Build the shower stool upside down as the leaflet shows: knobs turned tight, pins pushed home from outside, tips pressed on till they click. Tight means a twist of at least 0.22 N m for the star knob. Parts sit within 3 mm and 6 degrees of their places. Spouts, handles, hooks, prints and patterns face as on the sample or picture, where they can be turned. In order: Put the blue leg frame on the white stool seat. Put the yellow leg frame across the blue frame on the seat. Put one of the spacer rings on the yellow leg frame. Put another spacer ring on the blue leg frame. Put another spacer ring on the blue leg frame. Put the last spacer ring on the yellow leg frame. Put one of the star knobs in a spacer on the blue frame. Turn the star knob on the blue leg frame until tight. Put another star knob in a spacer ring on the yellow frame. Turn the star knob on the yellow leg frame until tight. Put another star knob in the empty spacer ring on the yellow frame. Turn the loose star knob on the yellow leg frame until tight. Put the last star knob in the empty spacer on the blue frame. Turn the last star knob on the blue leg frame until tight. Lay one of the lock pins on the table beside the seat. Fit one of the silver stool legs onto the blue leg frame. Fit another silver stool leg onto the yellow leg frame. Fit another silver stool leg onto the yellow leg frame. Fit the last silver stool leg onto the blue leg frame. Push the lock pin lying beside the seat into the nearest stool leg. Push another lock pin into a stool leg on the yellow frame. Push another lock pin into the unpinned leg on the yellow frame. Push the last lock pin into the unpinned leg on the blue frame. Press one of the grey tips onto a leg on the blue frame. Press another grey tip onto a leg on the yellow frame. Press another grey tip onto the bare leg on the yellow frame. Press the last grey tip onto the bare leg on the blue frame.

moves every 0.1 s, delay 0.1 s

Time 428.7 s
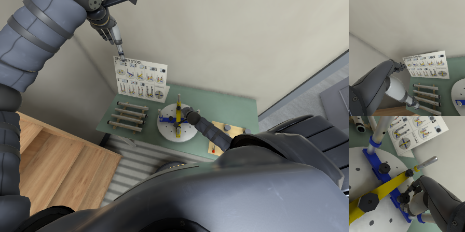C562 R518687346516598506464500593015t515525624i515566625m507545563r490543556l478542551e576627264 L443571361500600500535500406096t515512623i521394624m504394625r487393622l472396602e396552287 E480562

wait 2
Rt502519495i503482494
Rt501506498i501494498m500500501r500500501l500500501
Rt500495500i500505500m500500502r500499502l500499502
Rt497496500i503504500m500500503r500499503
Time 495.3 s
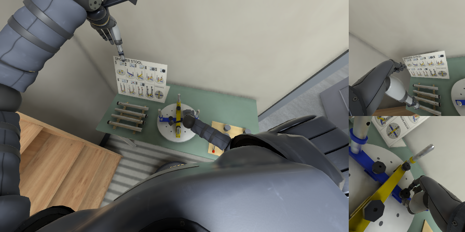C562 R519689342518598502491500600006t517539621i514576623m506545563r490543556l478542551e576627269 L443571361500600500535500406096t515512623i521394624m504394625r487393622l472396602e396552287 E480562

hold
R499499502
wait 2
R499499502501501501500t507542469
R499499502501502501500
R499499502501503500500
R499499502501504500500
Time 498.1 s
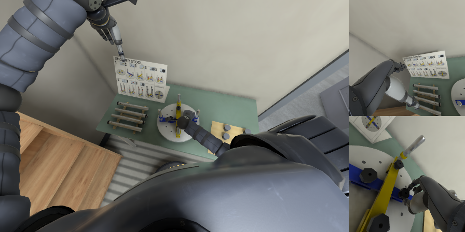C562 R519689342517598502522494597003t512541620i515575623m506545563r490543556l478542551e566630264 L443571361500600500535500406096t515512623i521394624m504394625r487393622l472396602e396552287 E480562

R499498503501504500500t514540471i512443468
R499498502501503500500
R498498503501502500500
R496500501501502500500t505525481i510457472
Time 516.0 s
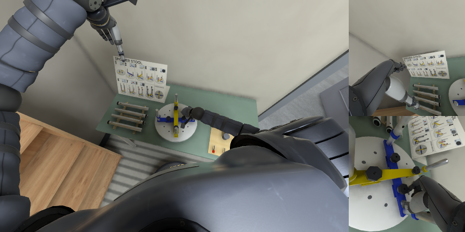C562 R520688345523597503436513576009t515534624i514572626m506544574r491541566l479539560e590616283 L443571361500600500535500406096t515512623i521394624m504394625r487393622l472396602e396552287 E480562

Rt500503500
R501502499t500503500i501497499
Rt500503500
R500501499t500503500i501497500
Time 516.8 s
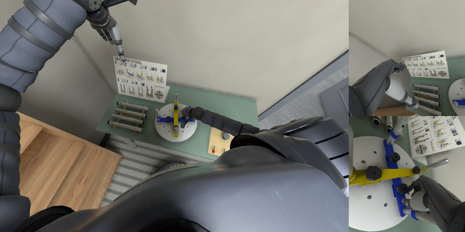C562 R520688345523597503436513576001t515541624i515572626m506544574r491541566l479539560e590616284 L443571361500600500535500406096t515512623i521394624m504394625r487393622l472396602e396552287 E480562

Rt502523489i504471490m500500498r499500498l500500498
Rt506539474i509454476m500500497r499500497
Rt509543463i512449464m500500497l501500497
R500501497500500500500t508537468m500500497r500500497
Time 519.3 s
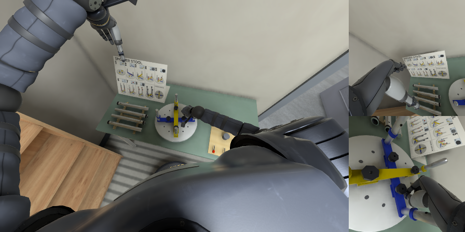C562 R521687346523597503436513576000t514555619i516561626m506545568r490541558l478540553e590616284 L443571361500600500535500406096t515512623i521394624m504394625r487393622l472396602e396552287 E480562

Rm500500497r500501498l500501498
Rm500500497
Rm500500497r500501499l500501499
Rr499502499
hold
Rm500499498
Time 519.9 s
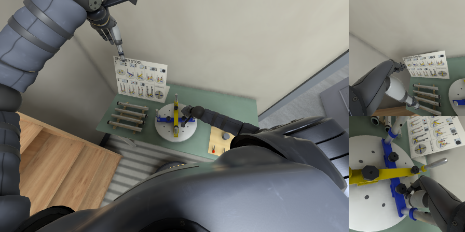C562 R521687347523597503436513576000t514556619i516561626m506546565r489543556l478542551e590616284 L443571361500600500535500406096t515512623i521394624m504394625r487393622l472396602e396552287 E480562

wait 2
R500501500500501500500m500499498
R500501500500502500500
R500501500501503500500
R500501500501504500500
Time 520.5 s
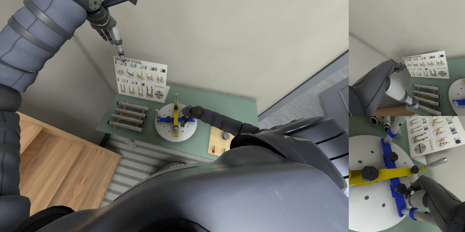C562 R521687347523597503438513577000t514556619i516561626m506546564r489543556l478542551e589617284 L443571361500600500535500406096t515512623i521394624m504394625r487393622l472396602e396552287 E480562

R500501500501504500500t510539465
R500501500501504500500
R500501499501504500500
R500501499501504500500
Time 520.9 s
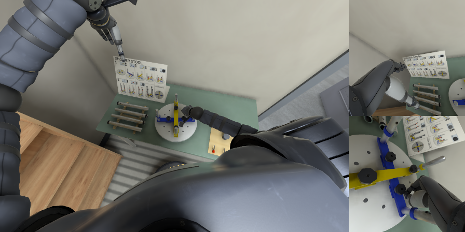C562 R520687347524597503443512581000t514556619i516561626m506546564r489543556l478542551e588618282 L443571361500600500535500406096t515512623i521394624m504394625r487393622l472396602e396552287 E480562

R500501500501504500500
R500501500501504500500
R501501500501504500500
R500501500501504500500
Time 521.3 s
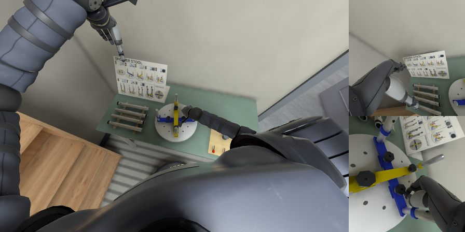C562 R521687347524597502448511585000t514556619i516561626m506546564r489543556l478542551e587619281 L443571361500600500535500406096t515512623i521394624m504394625r487393622l472396602e396552287 E480562

R500501500502503501500
R500502499502503501500
R501501499501504500500
R501501500501504500500
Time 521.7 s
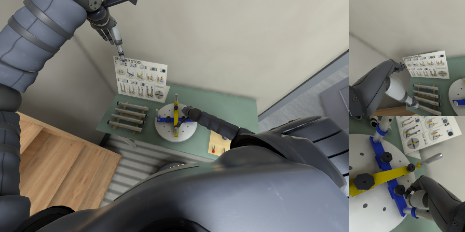C562 R521687346524597503452509587000t514556619i516561626m506546564r489543556l478542551e586620279 L443571361500600500535500406096t515512623i521394624m504394625r487393622l472396602e396552287 E480562

R500501500501504501500
R500502500501504501500
R501501500501504500500
R501501500501504500500
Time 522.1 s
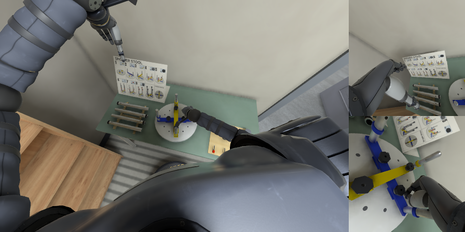C562 R521687347524597503457508590000t514556619i516561626m506546564r489543556l478542551e584622278 L443571361500600500535500406096t515512623i521394624m504394625r487393622l472396602e396552287 E480562

R500501500501504501500
R500501499501504501500
R500501499502504501500
R500501500502503501500
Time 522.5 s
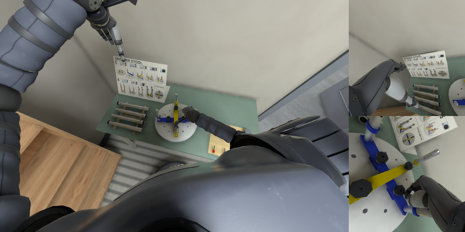C562 R520687346524597503463506593000t514556619i516561626m506546564r489543556l478542551e583623276 L443571361500600500535500406096t515512623i521394624m504394625r487393622l472396602e396552287 E480562

R500501500501503500500
R500501500501504500500
R500501500501504501500
R501501500501503500500
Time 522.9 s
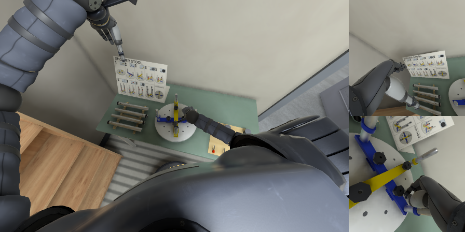C562 R520687346524597503467505594000t514556619i516561626m506546564r489543556l478542551e581624275 L443571361500600500535500406096t515512623i521394624m504394625r487393622l472396602e396552287 E480562

hold
R500501500
R500501500500500501500
hold
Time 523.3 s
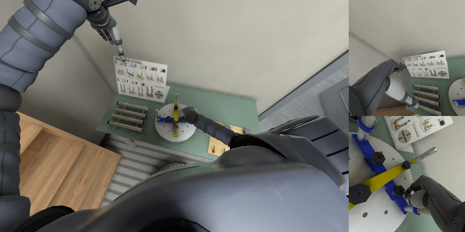C562 R521687347524597503469505595000t514556619i516561626m506546564r489543556l478542551e581624275 L443571361500600500535500406096t515512623i521394624m504394625r487393622l472396602e396552287 E480562

hold
Rt509534471i512447462m500499500r500500501l500499501
Rt504508493i506468484m500500502r501498503l501498503
R500501500t501472505i500501498m500499505r501497508l501498506
Rt500461505i499519500m500499506r500498505l501498507
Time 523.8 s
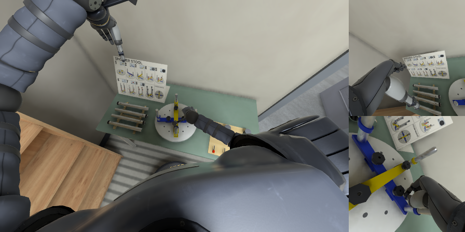C562 R521687347524597503469504595000t514547621i517556624m506545566r490541559l478540554e581624274 L444571361500600500535500406096t515512623i521394624m504394625r487393622l472396602e396552287 E480562

Rt500469503
Rt500481501r500500502
Rm500499505r500500502l500500501
Ri500501500r500500502
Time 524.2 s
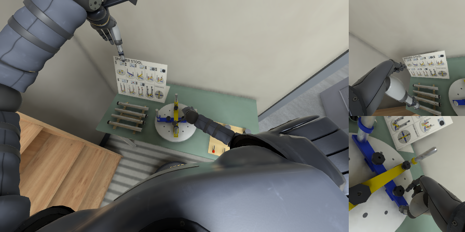C562 R520687347524597503469504595030t515516625i515578626m506544571r490540564l478539559e581624275 L443571361500600500535500406096t515512623i521394624m504394625r487393622l472396602e396552287 E480562

Rr500500502
Rr500500502
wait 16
R500501500500503500500
R500501500501506500500
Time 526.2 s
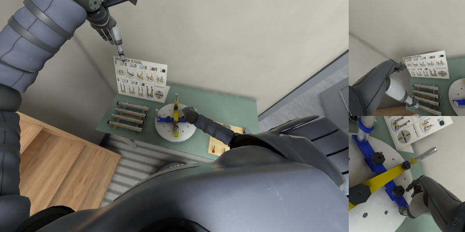C562 R521687347524597503469504595031t515515625i515578626m506543575r490540566l478539559e580624274 L443571361500600500535500406096t515512623i521394624m504394625r487393622l472396602e396552287 E480562

R500501500502507501500
R500501499502506501500
R500501500502506500500
R500501500502507500500
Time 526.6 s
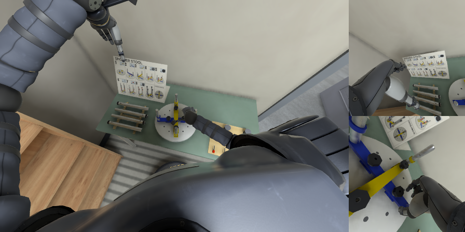C562 R520687347523597503479502598031t515515625i515578626m506543575r490540566l478539559e577626272 L443571361500600500535500406096t515512623i521394624m504394625r487393622l472396602e396552287 E480562

R500501499501507500500
R500501499501507500500
R500501500502507500500l501500501
R501502500502506500500
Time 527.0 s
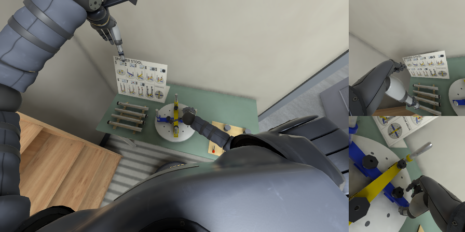C562 R520687346524597503489500599031t515515625i515578626m506543575r490540566l479539559e574627270 L444571361500600500535500406096t515512623i521394624m504394625r487393622l472396602e396552287 E480562

R501502499502506500500
R501501499502506500500
R501501499501505501500
hold
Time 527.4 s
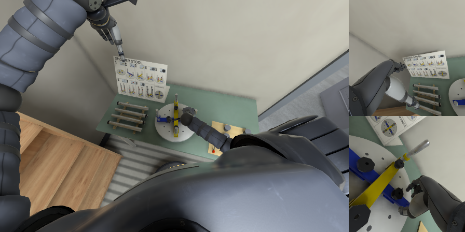C562 R520687347524597503496498600031t515515625i515578626m506543575r490540566l480539560e572628269 L444571361500600500535500406096t515512623i521394624m504394625r487393622l472396602e396552287 E480562

Rl499499500
hold
Rt500505500i500495500
Rt500506500
R500501499500500500500i500495500l500500499
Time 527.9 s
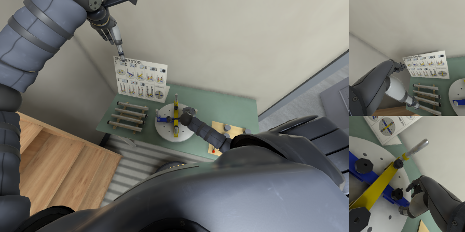C562 R520687347524597503498498600028t515517625i515576626m506543575r490540566l479539560e571628269 L444571361500600500535500406096t515512623i521394624m504394625r487393622l472396602e396552287 E480562

Rt500505500i500494500
Rt500505500i500494500
R501501500t500505500i500494500
Rt500505500i500494500
